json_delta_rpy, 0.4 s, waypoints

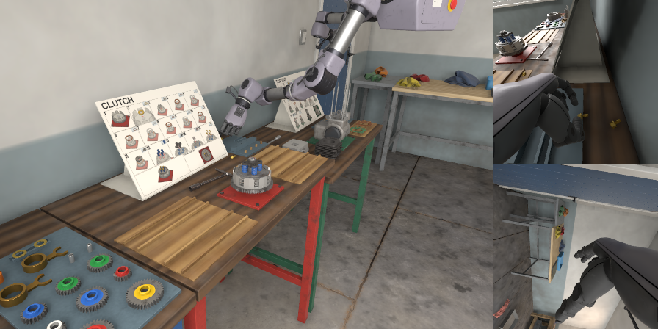R 643 -365 338, -59 -67 -45, 68 -71 16, 96, tips 15 -12 123, 26 105 124, 5 106 125, -16 106 122, -40 102 103. L 377 602 35, 38 25 -89, 73 -67 13, 11, tips 15 -28 108, 22 -64 109, 5 -44 74, -11 -40 66, -27 -38 60. Base. Camera -813 1238 492, 77 -49 -40, -53 -85 2

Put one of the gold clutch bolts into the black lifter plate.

{"right": {"position": {"x": -0.1, "y": -0.1, "z": 0.0}, "thumb": {"thumb_x": 0.0, "thumb_y": 0.1, "thumb_z": 0.0}, "index": {"index_x": 0.0, "index_y": -0.1, "index_z": 0.0}}, "left": {"position": {"x": 4.1, "y": 3.2, "z": -28.2}, "rotation": {"roll": 0.3, "pitch": 0.4, "yaw": 0.0}, "grip": 0.11, "thumb": {"thumb_x": 0.2, "thumb_y": -0.1, "thumb_z": -0.1}, "index": {"index_x": -0.4, "index_y": -0.1, "index_z": 0.0}, "middle": {"middle_x": 0.0, "middle_y": 0.0, "middle_z": -0.6}, "ring": {"ring_x": -0.2, "ring_y": 0.0, "ring_z": -0.2}, "little": {"little_x": -0.2, "little_y": 0.0, "little_z": -0.4}}, "base": {"forward": -0.1, "left": 0.2, "turn_left": 0.0}}
